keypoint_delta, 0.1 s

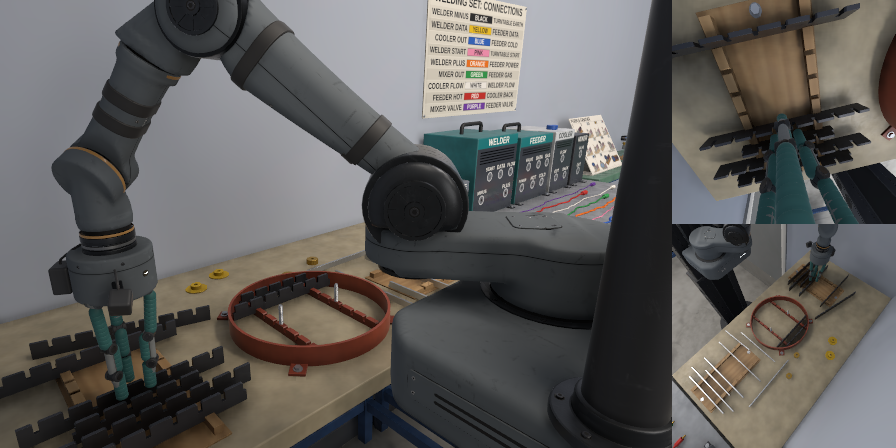R -288 395 540, 1 100 0, 32 0 95, 29. Base. Camera 440, 0 30 95, 100 1 0

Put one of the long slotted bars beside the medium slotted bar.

R501508500499500500499500500 B500500500
